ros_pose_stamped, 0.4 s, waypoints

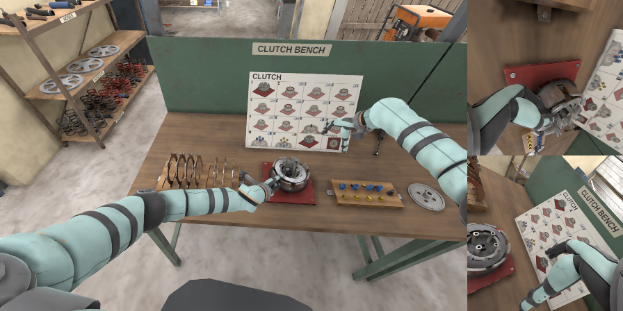R 643 -233 217, 0 0 -100, 83 56 0, 81, tips 13 -10 103, 18 89 104, 3 90 105. L 546 -76 94, 79 -60 15, -9 13 99, 0, tips 13 -35 104, 14 -45 105, 6 -38 52. Base. Head 11 47. Camera 75 13 703, 66 13 -74, 19 -98 0
right_pose: {position: {x: 0.6431, y: -0.2331, z: 0.2171}, orientation: {x: 0.471, y: 0.882, z: -0.001, w: 0.001}}
right_gripper: {position: 0.0806}
right_thumb: {thumb_x: 0.0127, thumb_y: -0.0104, thumb_z: 0.1033}
right_index: {index_x: 0.0178, index_y: 0.0890, index_z: 0.1043}
right_middle: {middle_x: 0.0034, middle_y: 0.0897, middle_z: 0.1053}
left_pose: {position: {x: 0.5458, y: -0.0760, z: 0.0941}, orientation: {x: 0.578, y: 0.303, z: 0.319, w: 0.687}}
left_gripper: {position: 0.0000}
left_thumb: {thumb_x: 0.0131, thumb_y: -0.0351, thumb_z: 0.1042}
left_index: {index_x: 0.0138, index_y: -0.0452, index_z: 0.1048}
left_middle: {middle_x: 0.0057, middle_y: -0.0380, middle_z: 0.0523}
base: {forward: 0.0000, left: 0.0000, turn_left: 0.000}
head: {pan: 0.189, tilt: 0.826}

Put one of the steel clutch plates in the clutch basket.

right_pose: {position: {x: 0.6426, y: -0.2328, z: 0.2173}, orientation: {x: 0.471, y: 0.882, z: -0.001, w: 0.001}}
right_thumb: {thumb_x: 0.0126, thumb_y: -0.0103, thumb_z: 0.1033}
right_middle: {middle_x: 0.0034, middle_y: 0.0896, middle_z: 0.1053}
left_pose: {position: {x: 0.5453, y: -0.0755, z: 0.0836}, orientation: {x: 0.578, y: 0.303, z: 0.319, w: 0.687}}
left_gripper: {position: 0.0002}
left_thumb: {thumb_x: 0.0148, thumb_y: -0.0444, thumb_z: 0.1009}
left_index: {index_x: 0.0150, index_y: -0.0370, index_z: 0.1017}
left_middle: {middle_x: 0.0057, middle_y: -0.0380, middle_z: 0.0522}
base: {forward: 0.0000, left: -0.0001, turn_left: 0.000}
head: {pan: 0.188, tilt: 0.825}
